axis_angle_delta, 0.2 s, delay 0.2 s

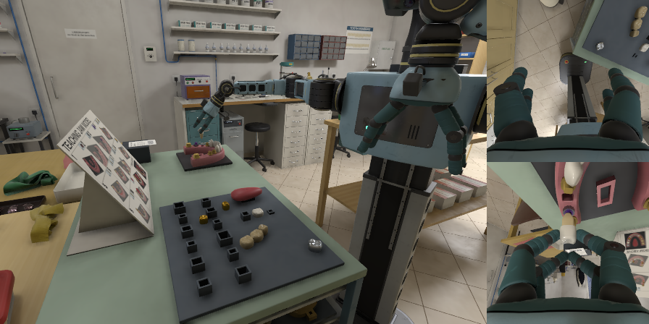R 230 -762 136, 45 -39 -80, 66 75 0, 18, tips 19 -16 131, 19 18 131, -19 7 128, -19 -7 127. L 398 105 280, 0 0 -100, 0 -100 0, 112, tips 19 66 131, 19 -66 131, -19 -66 131, -19 66 131. Base. Camera 868 197 418, -64 -67 -37, -72 69 0

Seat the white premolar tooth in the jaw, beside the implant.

right position: -0.1 0.1 -3.6; gripper: 0.3; thumb: 0.0 0.7 -0.3; index: 0.0 -1.3 -0.4; middle: 0.0 -0.2 -0.1; ring: 0.0 0.1 -0.1
left position: 0.0 0.0 0.0; rotation: 0.16 -0.99 0.02 0.1
base: 0.0 0.0 0.0
